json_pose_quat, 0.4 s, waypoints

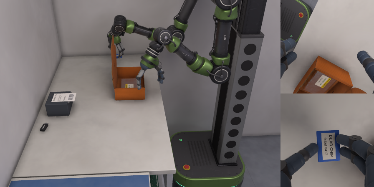R 583 -227 98, -9 -9 -99, -75 66 1, 31, tips 0 -23 144, 12 23 146, -12 27 146. L 402 270 171, -2 -1 -100, 89 46 -3, 99, tips 0 59 146, 12 -58 147, -12 -58 147. Base. Camera 475 1486 892, -2 -84 -54, -100 3 -2
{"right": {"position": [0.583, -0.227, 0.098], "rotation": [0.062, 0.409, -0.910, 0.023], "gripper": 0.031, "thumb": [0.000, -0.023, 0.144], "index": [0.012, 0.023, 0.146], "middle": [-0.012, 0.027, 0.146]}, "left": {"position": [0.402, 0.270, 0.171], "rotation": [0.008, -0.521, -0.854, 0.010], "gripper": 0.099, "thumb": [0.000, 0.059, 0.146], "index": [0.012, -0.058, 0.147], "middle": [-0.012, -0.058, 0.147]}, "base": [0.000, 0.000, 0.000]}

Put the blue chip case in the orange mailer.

{"right": {"position": [0.507, -0.105, 0.118], "rotation": [0.066, 0.392, -0.917, 0.018], "gripper": 0.017, "thumb": [0.000, -0.017, 0.143], "index": [0.012, 0.018, 0.145], "middle": [-0.012, 0.019, 0.145]}, "left": {"rotation": [0.006, -0.523, -0.852, 0.008], "thumb": [0.000, 0.059, 0.145], "index": [0.012, -0.058, 0.146]}}
